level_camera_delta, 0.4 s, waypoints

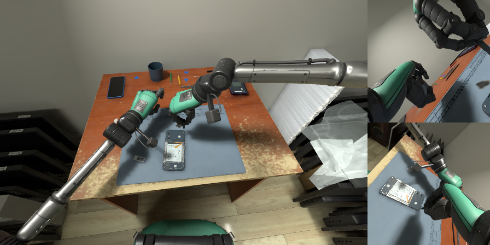R 0 413 312, 7 99 8, -99 6 13, 0, tips 13 38 125, 21 48 122, 4 54 123, -9 33 67, -19 34 62. L -93 434 434, 26 63 73, -38 76 -52, 10, tips 17 -29 107, 18 -65 108, 6 -43 74, -10 -40 66, -21 -40 60. Base. Head 0 44. Camera 1258, 0 80 60, 100 0 0

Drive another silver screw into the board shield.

R499501501499528500501t498508497i500499500m501495498r500500500l501500500 L500500500500500500499t500500500i500501500m500500500r500500499l500500500 B500500500 E500500
